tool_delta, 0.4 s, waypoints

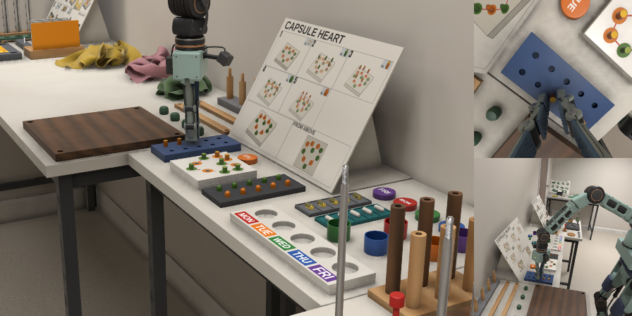R -98 492 1656, 0 100 0, -13 0 -99, 16. Base. Camera 535, 0 32 95, 100 0 0

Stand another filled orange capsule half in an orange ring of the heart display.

R500500500500500500484 B500500500
